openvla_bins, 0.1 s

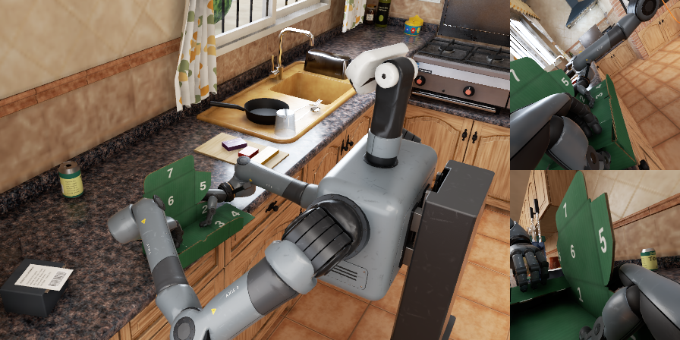R -189 151 1601, -36 83 -42, -88 -46 -15, 50, tips 17 16 120, 27 83 125, 6 83 125, -16 83 121. L -229 212 1419, 6 75 66, -43 62 -66, 29, tips 20 -23 122, 25 -66 123, 6 -72 123, -15 -76 121. Base. Camera 1866, 4 -86 -50

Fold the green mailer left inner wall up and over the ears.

128 128 128 128 128 128 176 128 128 128 128 128 128 128 128 128 128 128 128 128 130 130 122 129 133 38 128 132 130 128 126 129 128 127 129 128 128 128 128 128 128
